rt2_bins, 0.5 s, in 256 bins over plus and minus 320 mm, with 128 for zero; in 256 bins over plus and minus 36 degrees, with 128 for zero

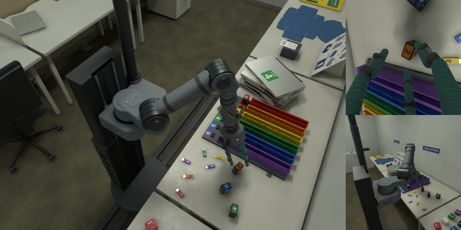R 566 168 103, 45 -13 -88, -67 -71 -24, 69. Base. Camera 591 -477 1192, -33 51 -79, 84 54 0

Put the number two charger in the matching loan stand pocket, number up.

0 130 126 124 127 127 126 118 128 128 128
